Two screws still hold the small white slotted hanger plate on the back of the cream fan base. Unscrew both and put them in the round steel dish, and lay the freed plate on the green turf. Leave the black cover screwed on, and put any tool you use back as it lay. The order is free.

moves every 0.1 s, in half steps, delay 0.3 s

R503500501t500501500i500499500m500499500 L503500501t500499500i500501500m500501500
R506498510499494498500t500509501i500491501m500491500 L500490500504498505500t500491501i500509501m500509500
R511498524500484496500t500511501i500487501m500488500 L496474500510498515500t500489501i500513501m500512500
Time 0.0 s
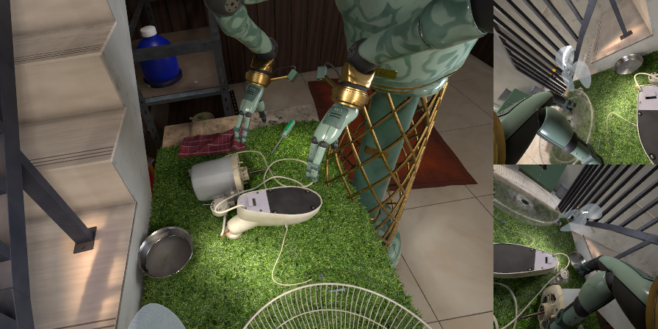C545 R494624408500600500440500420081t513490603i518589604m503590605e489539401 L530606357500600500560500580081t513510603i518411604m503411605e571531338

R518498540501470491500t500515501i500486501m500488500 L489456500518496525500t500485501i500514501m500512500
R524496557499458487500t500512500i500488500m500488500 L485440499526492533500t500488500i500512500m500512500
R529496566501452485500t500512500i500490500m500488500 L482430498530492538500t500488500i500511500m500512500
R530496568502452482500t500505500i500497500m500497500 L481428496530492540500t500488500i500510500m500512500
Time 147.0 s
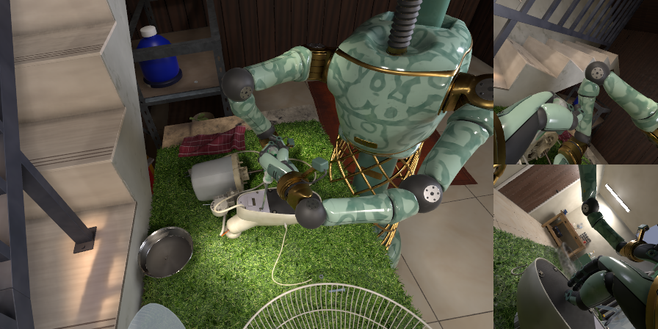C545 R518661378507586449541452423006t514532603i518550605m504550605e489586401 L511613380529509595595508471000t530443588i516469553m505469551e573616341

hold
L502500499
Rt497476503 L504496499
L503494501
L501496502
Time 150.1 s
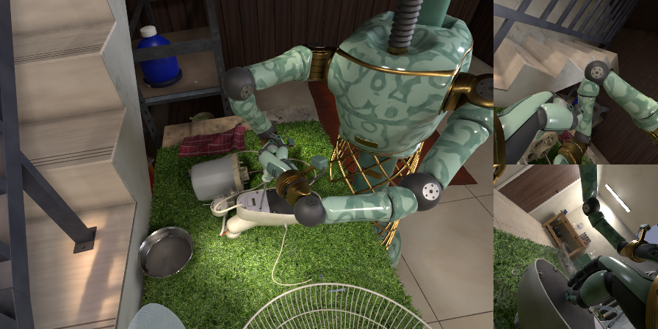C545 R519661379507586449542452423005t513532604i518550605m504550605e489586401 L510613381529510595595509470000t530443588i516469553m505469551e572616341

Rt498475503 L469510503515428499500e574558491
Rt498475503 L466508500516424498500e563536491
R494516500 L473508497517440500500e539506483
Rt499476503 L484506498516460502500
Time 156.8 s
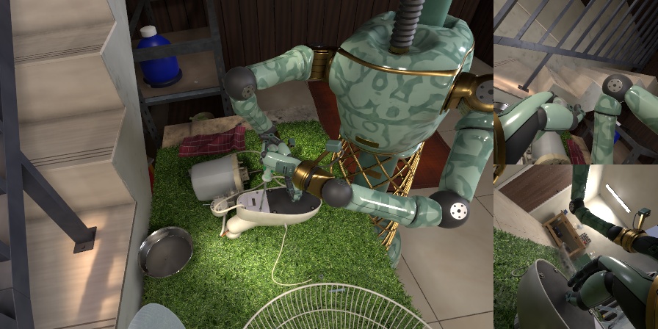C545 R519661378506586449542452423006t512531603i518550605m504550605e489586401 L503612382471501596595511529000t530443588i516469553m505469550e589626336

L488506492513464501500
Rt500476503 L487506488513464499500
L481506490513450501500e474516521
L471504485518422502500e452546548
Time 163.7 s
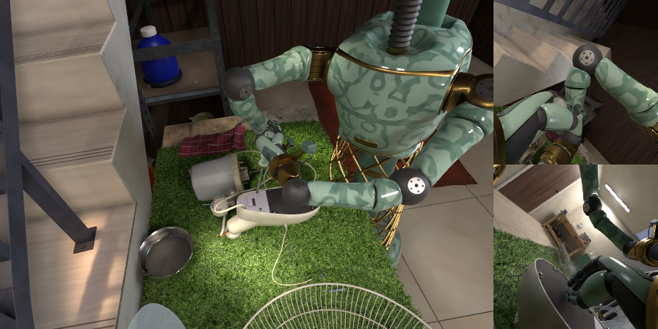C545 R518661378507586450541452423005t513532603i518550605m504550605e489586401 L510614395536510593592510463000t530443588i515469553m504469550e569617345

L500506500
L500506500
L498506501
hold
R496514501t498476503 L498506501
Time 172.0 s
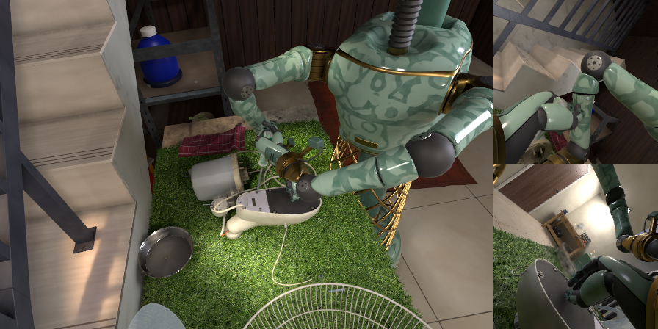C545 R518661379507586449541452423005t513532604i518550605m504550605e489586401 L508614395526509596596510473000t530443588i516469553m505469551e566590342

hold
hold
Rt499475502 L501508502
Rt498475502 L498510501504498499500
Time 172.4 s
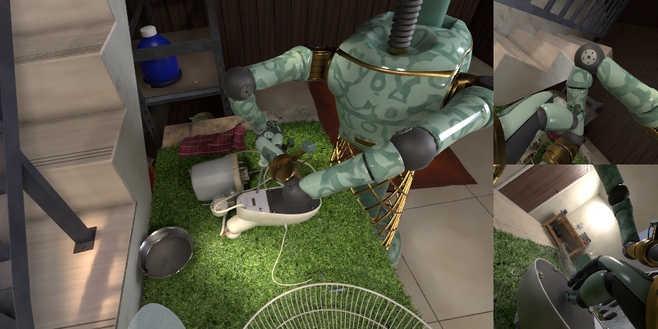C545 R518661379507586449542452423005t513532604i518550605m504550605e489586401 L510615395535511593593510464000t530443588i516469553m505469551e563591345

Rt498474502 L491510504508476499500
L484508508513454499500
L481506507514450497500
L482506503514454497500
L480508503512456498500
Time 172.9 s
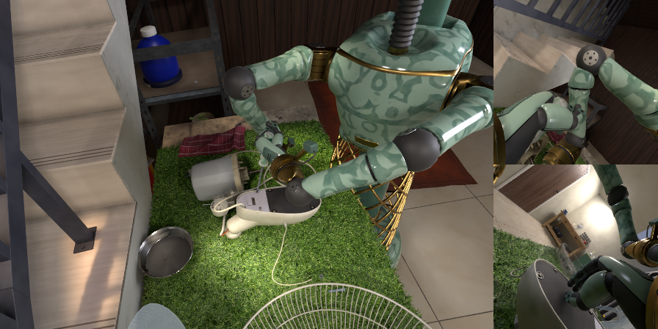C545 R519660379506586449542452423007t512530603i518550605m504550605e489586401 L508615395522508597597512477000t530443588i516469553m505469551e568591340

Rt500477503 L478508504512454498500e540576476
Rt500478503 L483508500513456499500e544612492
L484508498512464498500e540612508
Rt500479503 L490506502510474498500
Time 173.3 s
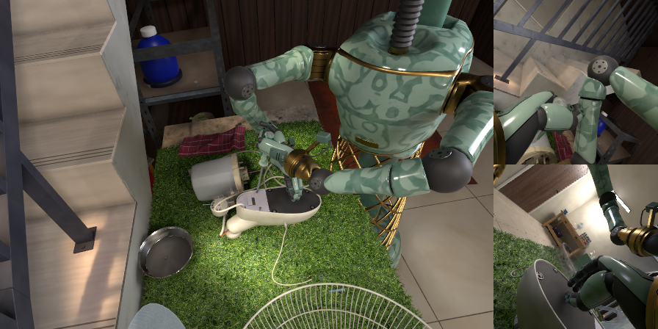C545 R519660379506586449542452423008t512530603i518550605m504550605e489586401 L503614397487501599598512513000t530443588i516469553m505469551e576600332

L494506500511478500500
L488508502508476499500
Rt501479503 L489510500508476499500
Rt501480503 L488508496510474498500
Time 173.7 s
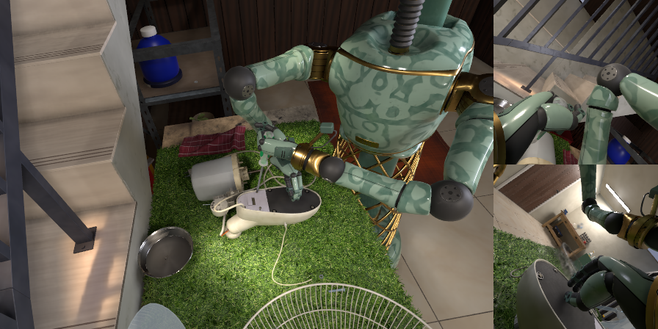C545 R519660379506586449542452423007t512530603i518550605m504550605e489586401 L500613396463496593592511538000t530443588i516469553m505469550e580612333

L486508497510474498500e489516515
L490510497509476501500
Rt501481504 L490510495509472501500
L479506489515444501500
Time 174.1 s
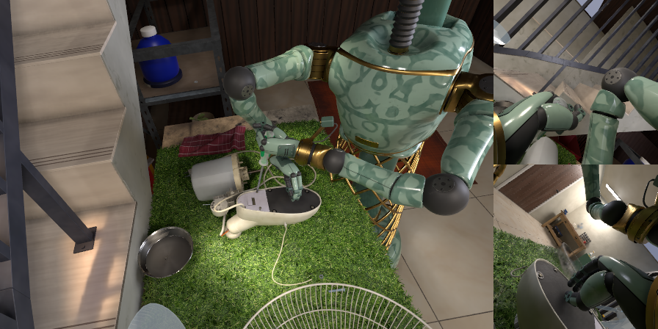C545 R519661379506586449542452423007t513531603i518550605m504550605e489586401 L498612395446493584583509554000t530443588i516469553m505469550e576610335

L469506480522412500500
L475508475522408500500
L484510476519424499500e459530593
L492508484513454499500e473506558
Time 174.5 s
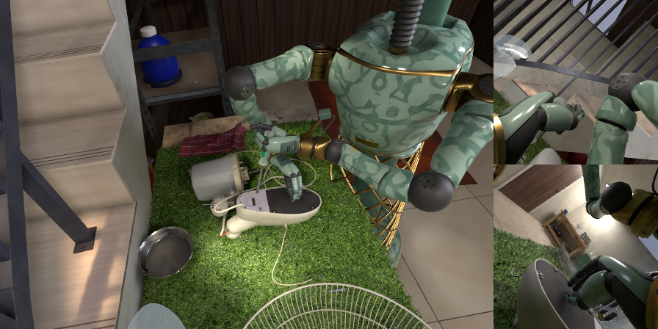C545 R519661379506586450542452423006t513532604i518550605m504550605e489586401 L494611393421487560560506580000t530443588i516469553m505469550e569616345

Rt501479503 L498506494e487496522
Rt500478503 L504504500501510502500
Rt500477503 L507506508496530501500
L509506512494550500500
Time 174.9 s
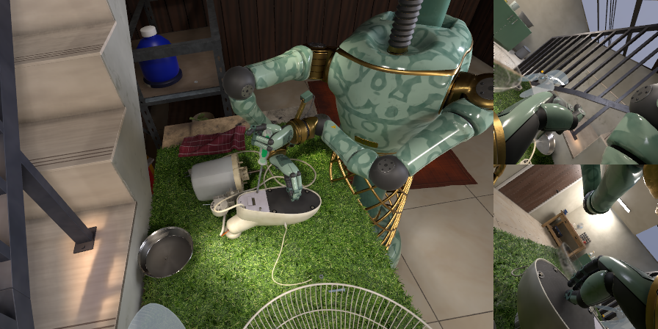C545 R518661379506586449542452423005t513533604i518550605m504550605e489586401 L491611388403484519519497598000t530443588i515469553m505469550e563618357

Rt499476502 L513508518489566500500
L519508516487572501500e533438425
Rt499475502 L523508515487574501500e537438434
L520508514487568499500e539464451
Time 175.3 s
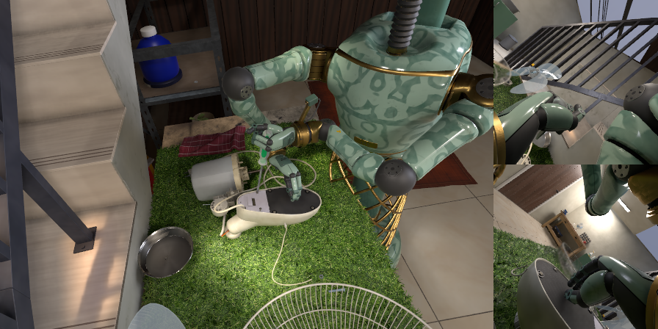C545 R518661379507586449541451423005t513533604i518550605m504550605e489586401 L492611391412485546546501589000t530443588i515469553m504469551e568613344

Rt498475503 L519506510489558498500
L518504508491552499500
L519506504492546501500e519510488
L513508501491540499500
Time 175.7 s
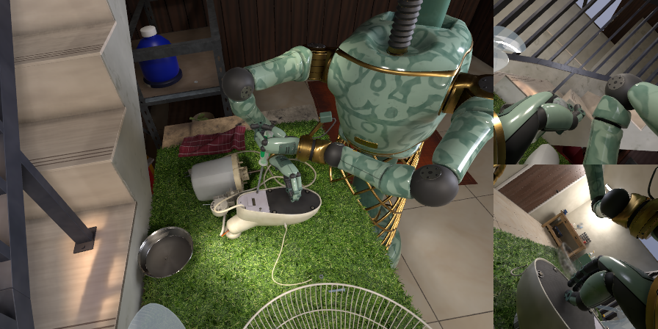C545 R518661378507586449541452423006t513531603i518550605m504550605e489586401 L498612395447492585584509553000t530443588i515469553m504469551e576604333

Rt498477503 L514508503491538499500
Rt499477504 L512506504493542498500
R496514501t499478504 L516506502491554499500
L523508500487568501500
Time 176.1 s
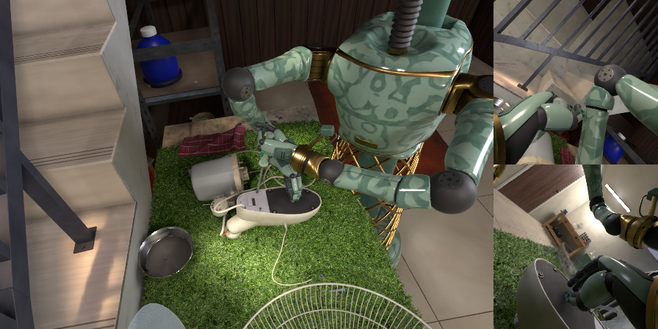C545 R518661378506586449542452423007t513531603i518550605m504550605e489586401 L502613396477498597597511523000t530443588i515469553m505469551e576599332

Rt499478503 L522508496489564498500
L518508495490552497500
Rt499477503 L510506498495532498500
L505504502
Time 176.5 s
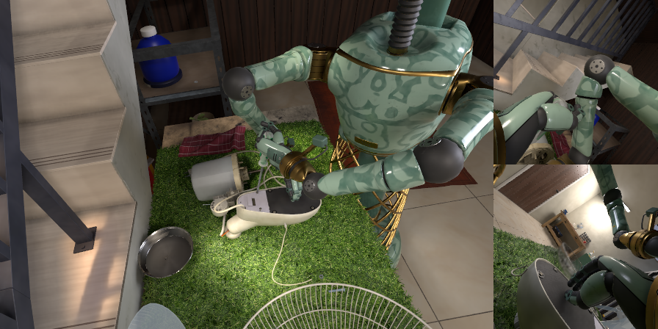C545 R518661379507586449541452423005t513532603i518550605m504550605e489586401 L507614395518506598598511481000t530443588i516469553m505469551e566590341

Rt499476503
hold
hold
L501506502
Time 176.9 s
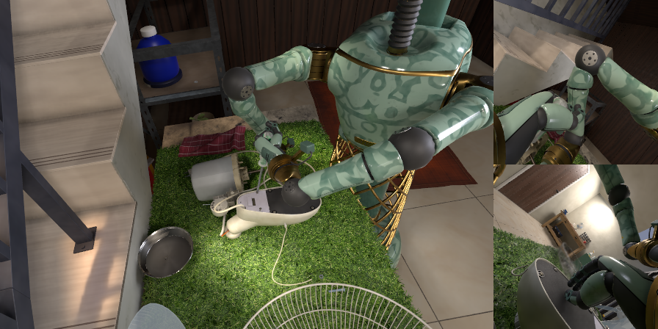C545 R518661379507586449541452423005t513532603i518550605m504550605e489586401 L509614394535510593593509464000t530443588i515469553m505469551e563591345

L503512503503500501500
L493512509506478500500
L481508512512454498500
Rt499478503 L481506507514450497500
L482506503514454497500
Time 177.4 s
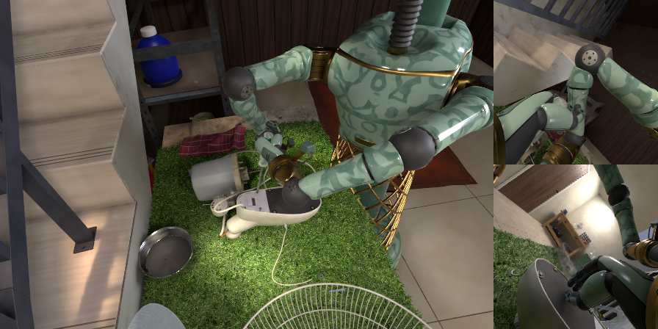C545 R519661379506586449542452423006t513531603i518550605m504550605e489586401 L509615395532511594594510467000t530443588i516469553m505469551e565591343

Rt500479503 L485508501515458499500e532542471
L486508503513458499500e534568476
L480508503512456498500e540606487
Rt500479504 L481508501511462496500e539610500
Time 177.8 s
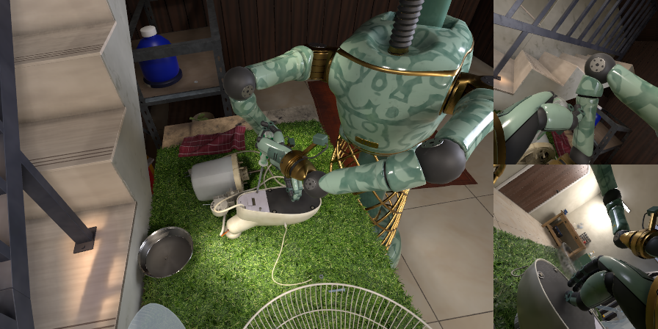C545 R519661378506586449542452423006t512531603i518550605m504550605e489586401 L504614396496503600599512503000t530443588i516469553m505469550e573594334

L489506500512472498500e521568509
Rt501480504 L493508505511476500500e498514507
L490510506508474499500e488494507
L487508499510472498500e483496511
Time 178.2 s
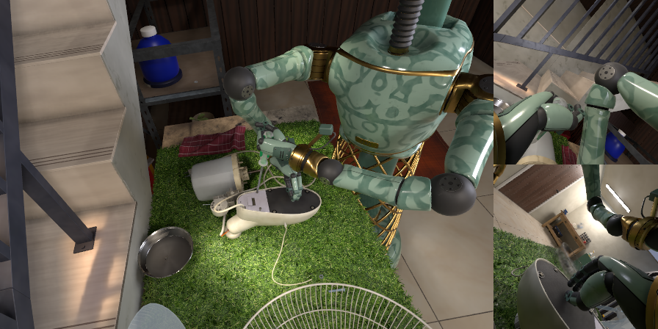C545 R519661379506586449542452423006t512531603i518550605m504550605e489586401 L500613396467498594594511533000t530443588i516469553m505469550e580611333

Rt500478503 L486510497510472498500e485504512
L490510497511472500500
L490510497511472500500
Rt500477503 L484508491515456501500
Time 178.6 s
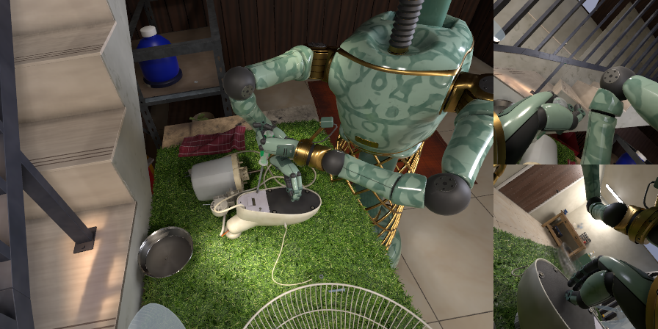C545 R518661379506586449542452423005t513532603i518550605m504550605e489586401 L498612395449494586585510551000t530443588i516469553m505469550e576608334

L471506481522422500500
Rt500477503 L470508477523406498500e449564601
Rt500477503 L479510480518418497500e456548603
Rt500476503 L489510483515442499500e468518574
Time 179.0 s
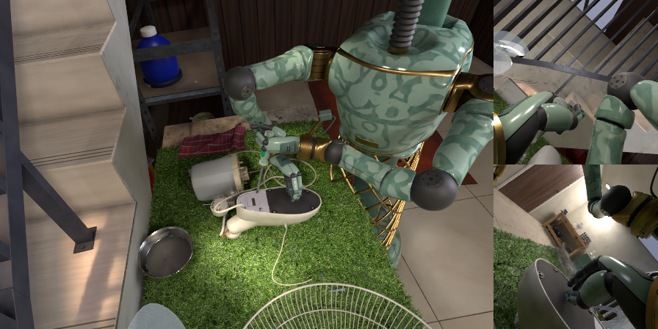C545 R519661379506586449542452423006t512532603i518550605m504550605e489586401 L495611393426488566566506575000t530443588i515469553m505469550e570613342

L496506491509472501500e484502536
L502504499503500501500e498496501
Rt500475503 L505506507498522501500
L508506514494542500500
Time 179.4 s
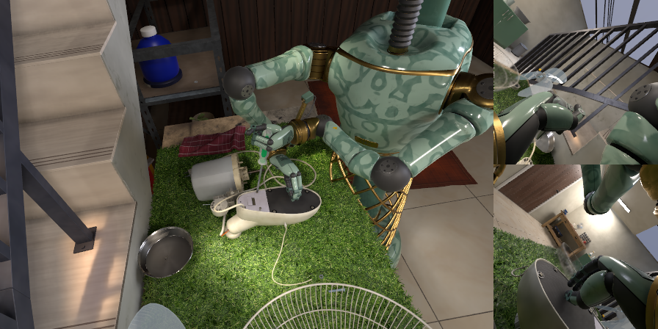C545 R518661379506586449542451423006t513532603i518550605m504550605e489586401 L491611388403485519520497598000t530443588i515469553m505469550e563618357

L514506514492560501500
Rt499474503 L515506518489572500500e532440421
L520508518487576501500e527416432
R498514501 L525508514487572501500
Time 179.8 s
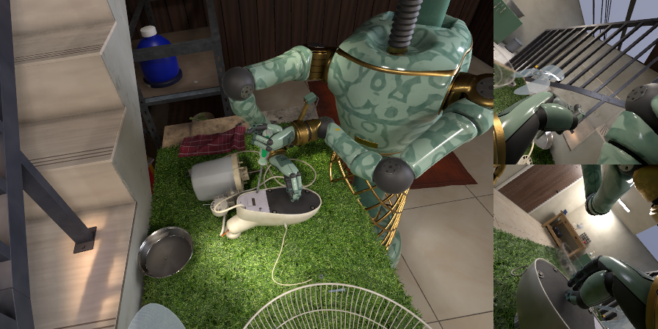C545 R518661379507586449541451423005t513532603i518550605m504550605e489586401 L492611390410485541541500591000t530443588i515469553m504469551e568614346

Rt499473502 L521506511489564498500
L521506509489558500500
R498512501 L517504506491552499500e528522483
Rt498473503 L516506502491542499500e509504495
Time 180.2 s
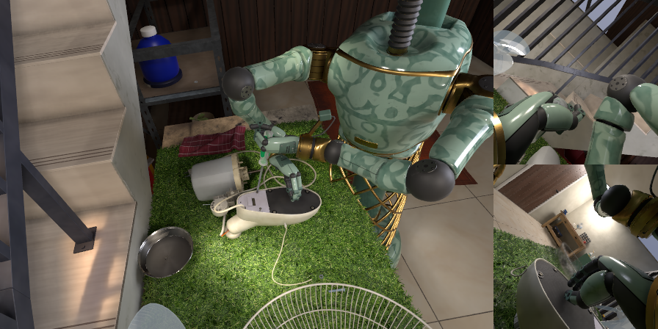C545 R518661378507586449541451423006t513532604i518550605m504550605e489586401 L498612395445491583582508556000t530443588i515469553m504469551e574601334

L511508502491536499500e483460506
Rt498475503 L513508506491540499500e470438516
L516506502491554499500e457436534
R496514501 L520506497489568498500e443454554
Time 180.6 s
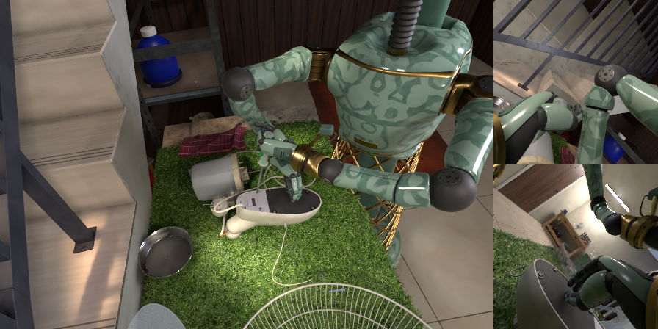C545 R519660378507586450542452423007t513530603i518550605m504550605e489586401 L502613395477498597597511523000t530443588i515469553m504469551e576599332

L522508496489566498500
L518506497490552497500
Rt499476502 L511506502493532498500
hold
